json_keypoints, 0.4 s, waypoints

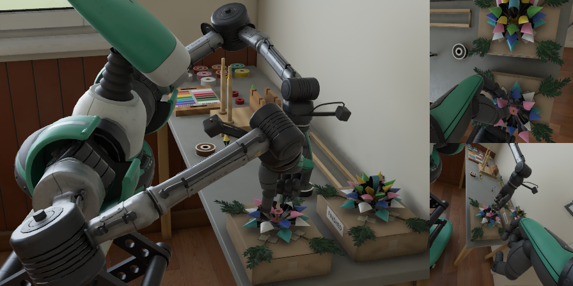R 415 -229 254, -8 8 -99, 25 97 6, 13, tips 17 27 106, 17 66 108, 6 44 74, -10 40 66, -22 39 59. L 448 40 132, -31 -63 -71, -32 -64 70, 9, tips 14 -35 125, 23 -58 126, 6 -59 125, -10 -41 64, -22 -39 57. Base. Camera 421 -1122 774, -10 90 -42, 99 11 0
{"right": {"points": [424.6, -238.4, 372.9, 411.3, -244.4, 252.7, 419.4, -212.8, 254.6], "thumb": [17.4, 27.4, 106.5], "index": [17.4, 66.4, 107.7], "middle": [5.8, 43.8, 74.1], "ring": [-9.9, 40.1, 65.7], "little": [-21.7, 38.9, 59.4]}, "left": {"points": [485.9, 114.7, 217.3, 443.8, 30.4, 141.6, 453.0, 48.8, 121.4], "thumb": [14.4, -34.6, 124.6], "index": [23.5, -57.9, 125.7], "middle": [5.9, -59.1, 125.0], "ring": [-10.1, -40.5, 63.7], "little": [-21.7, -39.3, 57.3]}, "base": [0.0, 0.0, 0.000]}

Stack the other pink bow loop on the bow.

{"right": {"points": [424.2, -238.3, 373.1, 410.9, -244.4, 252.8, 419.1, -212.7, 254.8], "thumb": [17.3, 27.9, 106.6], "index": [17.4, 66.3, 107.6], "middle": [5.7, 43.9, 74.3], "ring": [-10.0, 40.0, 65.7], "little": [-21.5, 38.9, 59.5]}, "left": {"points": [482.5, 113.2, 211.6, 442.0, 31.7, 132.7, 448.4, 44.5, 118.8], "thumb": [15.7, -37.5, 124.0], "index": [23.1, -55.9, 125.1], "middle": [5.8, -58.2, 124.6], "ring": [-10.1, -40.6, 63.6], "little": [-21.4, -39.3, 57.1]}}
